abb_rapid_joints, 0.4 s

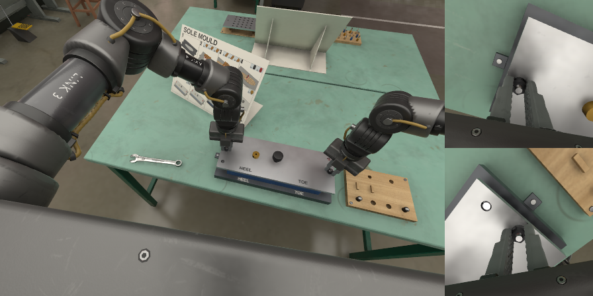R joints 79 44 -106 102 -69 -13 7, 471 -318 881, 0 0 -100, -63 -77 0, 16. L joints 91 0 -128 86 -52 4 -1, 507 55 881, 0 0 -100, 4 -100 0, 16. Torso joints 833. Base. Head 9 59. Camera 120 10 1514, 51 8 -85, 15 -99 0
T_ROB_R: MoveAbsJ [79.2,43.8,-106.0,102.4,-68.7,-12.7,6.6], vmax, fine, tool0;
T_ROB_R: g_MoveTo 16.1;
T_ROB_L: MoveAbsJ [91.2,0.3,-128.1,86.0,-51.8,3.5,-0.9], vmax, fine, tool0;
T_ROB_L: g_MoveTo 16.1;
Set_torso [833.1];
Set_base [0.0,0.0,0.0];
Set_head [8.9,58.5];

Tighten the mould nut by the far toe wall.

T_ROB_R: MoveAbsJ [76.2,44.3,-100.6,102.5,-72.4,-14.1,58.2], vmax, fine, tool0;
T_ROB_R: g_MoveTo 0.1;
T_ROB_L: MoveAbsJ [92.1,-0.1,-129.3,86.6,-50.6,4.2,-51.5], vmax, fine, tool0;
T_ROB_L: g_MoveTo 0.1;
Set_torso [832.2];
Set_base [-0.1,0.0,0.0];
